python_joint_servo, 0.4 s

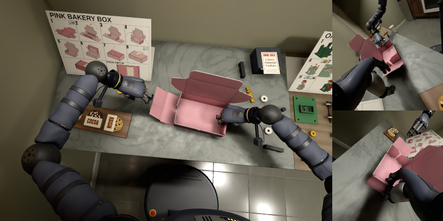R joints 37 40 -57 99 75 -59 -42, 459 -102 46, 1 0 -100, 14 99 1, 11, tips 15 33 125, 24 60 125, 6 60 126, -10 41 67, -22 39 60. L joints 53 57 -61 81 116 -75 -83, 500 278 139, -1 -14 -99, 8 99 -14, 44, tips 15 -17 124, 24 -76 126, 6 -77 125, -10 -40 66, -22 -39 59. Torso joints 844. Base. Camera 245 155 947, 26 1 -97, 10 -100 1
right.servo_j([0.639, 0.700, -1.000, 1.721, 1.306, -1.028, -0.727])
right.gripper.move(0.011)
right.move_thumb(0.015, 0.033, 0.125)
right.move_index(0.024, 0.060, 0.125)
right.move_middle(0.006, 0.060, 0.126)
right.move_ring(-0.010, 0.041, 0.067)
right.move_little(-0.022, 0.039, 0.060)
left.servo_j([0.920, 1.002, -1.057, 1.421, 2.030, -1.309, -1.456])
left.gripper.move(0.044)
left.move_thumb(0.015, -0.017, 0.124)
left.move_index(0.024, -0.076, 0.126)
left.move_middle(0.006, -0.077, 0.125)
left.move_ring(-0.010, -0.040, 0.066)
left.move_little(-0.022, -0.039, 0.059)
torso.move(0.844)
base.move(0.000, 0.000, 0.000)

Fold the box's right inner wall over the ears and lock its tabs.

right.servo_j([0.642, 0.693, -1.001, 1.715, 1.303, -1.032, -0.718])
right.gripper.move(0.000)
right.move_thumb(0.016, 0.041, 0.123)
right.move_index(0.023, 0.055, 0.125)
right.move_middle(0.007, 0.054, 0.124)
right.move_ring(-0.010, 0.040, 0.066)
right.move_little(-0.021, 0.039, 0.059)
left.servo_j([0.921, 1.001, -1.057, 1.420, 2.030, -1.309, -1.456])
left.move_ring(-0.010, -0.040, 0.065)
left.move_little(-0.021, -0.039, 0.060)
